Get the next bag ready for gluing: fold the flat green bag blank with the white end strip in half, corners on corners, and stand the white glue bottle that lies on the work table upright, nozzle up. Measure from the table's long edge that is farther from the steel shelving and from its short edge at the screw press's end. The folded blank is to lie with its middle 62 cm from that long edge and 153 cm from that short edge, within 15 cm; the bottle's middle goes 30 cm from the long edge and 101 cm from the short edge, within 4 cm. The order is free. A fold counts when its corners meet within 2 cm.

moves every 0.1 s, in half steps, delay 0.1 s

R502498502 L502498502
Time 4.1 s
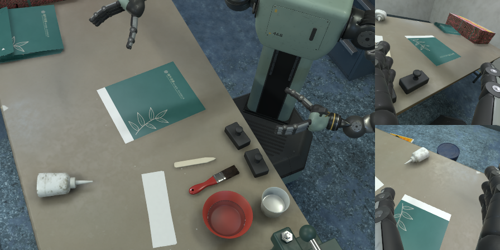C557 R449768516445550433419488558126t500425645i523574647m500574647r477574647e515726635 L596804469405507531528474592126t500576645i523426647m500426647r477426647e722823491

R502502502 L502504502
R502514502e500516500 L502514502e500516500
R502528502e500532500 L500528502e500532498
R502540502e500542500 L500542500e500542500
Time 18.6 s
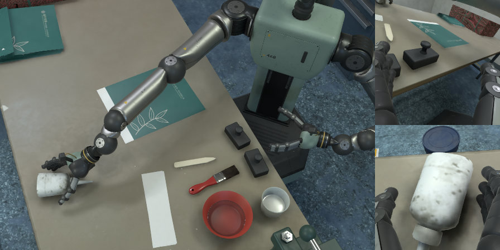C557 R404845414426556463456500590122t500430645i523569647m500569647r477569647e500798505 L596833469405507531528473592126t500576645i523426647m500426647r477426647e722851491

hold
R503498506
hold
Rt500504500i500498500m500498500r500498500
Rt500506500i500495500m500495500r500495500
hold
Rt500503500i500496500m500496500r500496500
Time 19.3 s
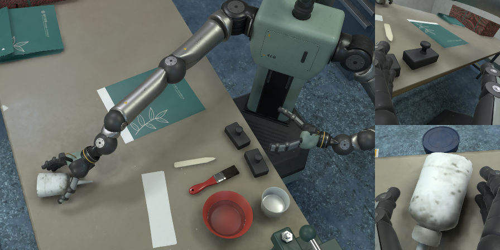C557 R404845414426556463456500590108t500436645i523562647m500562647r477562647e499798505 L596833469405507531528474592126t500576645i523426647m500426647r477426647e722851491

Rt500502500i500496500m500496500r500496500
Ri500496500m500496500r500496500
Rt500502500i500496500m500496500r500496500
Rt500503500i500496500m500496500r500496500
Rt500503500i500495500m500495500r500495500
Rt500503500i500495500m500495500r500495500
Rt500503500i500495500m500495500r500495500
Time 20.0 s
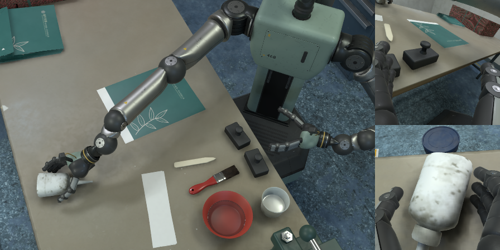C557 R404845414426556463456500590100t500439645i523557647m500557647r477557647e499798505 L596833469405507531528474592126t500576645i523426647m500426647r477426647e722851491

Rt500503500i500495500m500495500r500495500
Rt500503500i500495500m500495500r500495500
Rt500504500i500495500m500495500r500495500
Rt500504500i500495500m500500499r500495500
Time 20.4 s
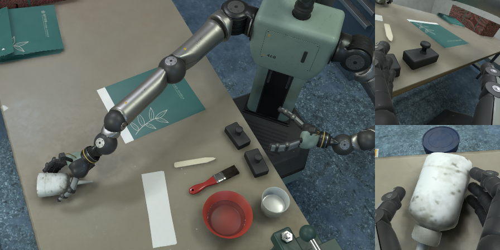C557 R404845414425556463456500590092t500442645i523551647m500552647r477551647e499798505 L596833469405507531528474592126t500576645i523426647m500426647r477426647e722851491

Rt500505500i500495500m500501500r500495500
Rt500505500i500495500r500495500
Rt500505500i500499500r500495500
Rt500504499i500501500r500495500
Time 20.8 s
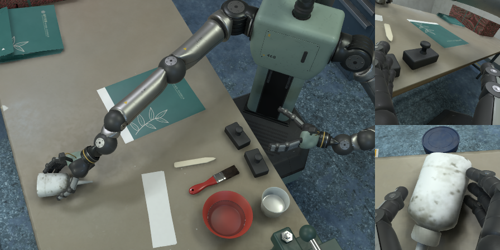C557 R404845414425556463456500590088t500447645i523547647m500553646r477546647e499798505 L596833469405507531528474592126t500576645i523426647m500426647r477426647e722851491

Rt500504500i500501500r500499500
Rt500504500r500501500
Rt500504500r500501500
hold
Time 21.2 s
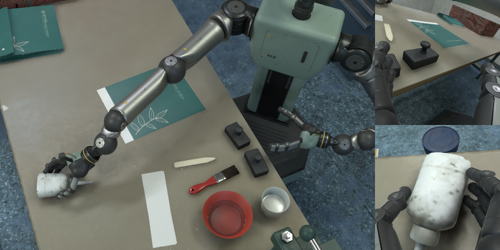C557 R404845414426556463456500590083t500453645i523548647m500553646r477545647e499798505 L596833469405507531528474592126t500576645i523426647m500426647r477426647e722851491

Rt500503500
hold
Rt500502500
hold
Rt500502500
hold
Rt500499500i500498500m500498500r500499500
Rt500503500i500497500m500496500r500497500
Rt500507500i500495500m500495501r500495500
hold
Ri500495500m500496500r500495500
Rt500508499i500494500m500494500r500494500
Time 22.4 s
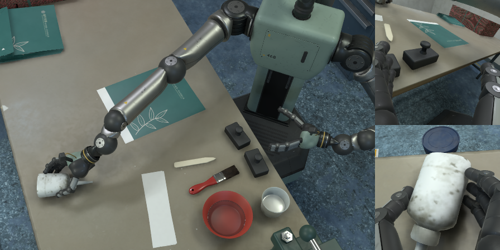C557 R404845414425556464456500590076t500456645i523546647m500550647r477544647e499798505 L596833469405507531528474592126t500576645i523426647m500426647r477426647e722851491

hold
Rr500493500
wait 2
R505496505
hold
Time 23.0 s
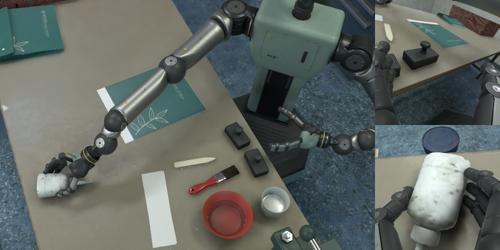C557 R404845414425556464456499590075t500456645i523545647m500549647r477543647e499798506 L596833469405507531528474592126t500576645i523426647m500426647r477426647e722851491

R505498505
hold
hold
R507474509500500498500
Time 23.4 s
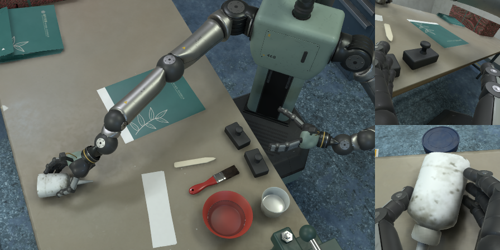C557 R404845414425556463456500590075t500456645i523544647m500549647r477543647e498798507 L596833469405507531528474592126t500576645i523426647m500426647r477426647e722851491

R514454514
R523438525500500496500t500509500i500495500m500495500r500493500
R532440534501500492500t500508499i500494499m500494499r500493499
R533444536501500490500t500508499i500493499m500494499r500493499
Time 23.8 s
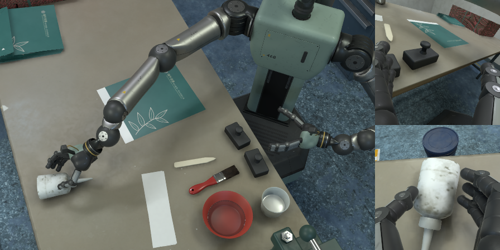C557 R409835419427558464456501590061t500464644i523538646m500543647r477536647e488791517 L596833469405507531528474592126t500576645i523426647m500426647r477426647e722851491

R528456529501500492500t500500501i500499500m500499500r500499500
R514476516t500501501i500498501m500498501r500498501
R505492505500500498500t500504501i500496501m500496501r500496501
Rt500505500m500495500r500495500
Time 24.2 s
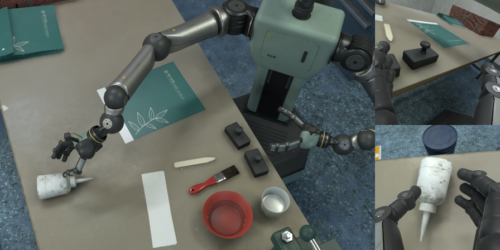C557 R412829423429561464456502590054t500467645i523535647m500539647r477532647e485788522 L596833469405507531528474592126t500576645i523426647m500426647r477426647e722851491

Rt500505500i500495500m500495500r500494500
Rt500505500i500495500m500495500r500494500
Rt500505500i500495500m500495500r500494500
Rt500505500i500495500m500495500r500494500
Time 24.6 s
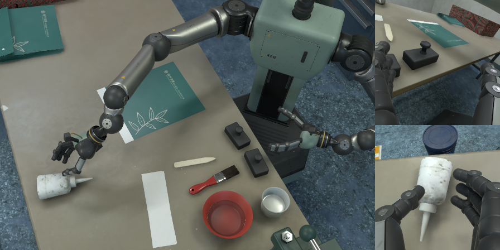C557 R412829422430561464456502590043t500473645i523529647m500534647r477525647e485788522 L596833469405507531528474592126t500576645i523426647m500426647r477426647e722851491

Rt500505500i500495500m500494500r500494500
Rt500505500i500495500m500494500r500494500
Rt500505500i500495500m500494500r500494500
Rt500505500i500495500m500494500r500494500
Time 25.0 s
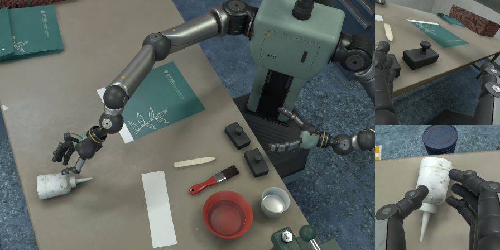C557 R412829422430561464456502590031t500479645i523523647m500527647r477519647e485788522 L596833469405507531528474592126t500576645i523426647m500426647r477426647e722851491

Rt500505500i500495500m500494500r500494500
Rt500505500i500495500m500494500r500494500
Rt500505500i500495500m500494500r500494500
Rt500505500i500495500m500494500r500494500
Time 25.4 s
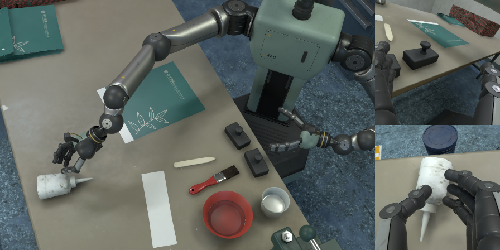C557 R412829422430561464456502590017t500485645i523517647m500519647r477511647e485788522 L596833469405507531528474592126t500576645i523426647m500426647r477426647e722851491

Rt500505500i500495500m500494500r500494500
Rt500505500i500495500m500494500r500494500
Rt500505500i500495500m500494500
Rt500502501i500498500r500500499
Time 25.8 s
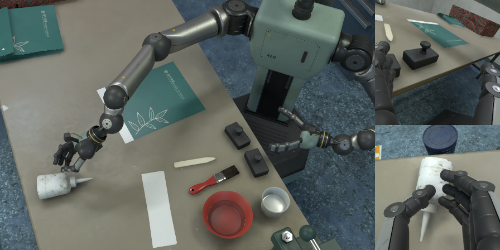C557 R412829422430561464456502590006t500489645i523512647m500513647r477505647e485788522 L596833469405507531528474592126t500576645i523426647m500426647r477426647e722851491

Rt500494500i500503500m500501500r500509499
Rt500490500i500507500m500506500r500508499
Rt500488500i500510500m500510500r500510500
Rt500487500i500511500m500511500r500511501
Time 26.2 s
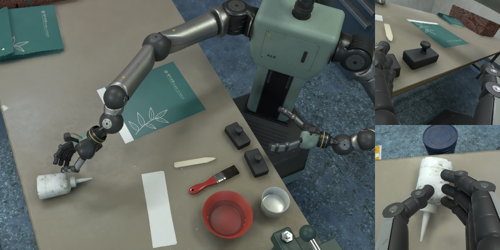C557 R412829422430561464456502590016t500483645i523517647m500517647r477513646e485788522 L596833469405507531528474592126t500576645i523426647m500426647r477426647e722851491

Rt500487500i500512500m500511500r500512501
Rt500487500i500512500m500512500r500512500
Rt500487500i500512500m500512500r500513500
Rt500488500i500512500m500512500r500514500
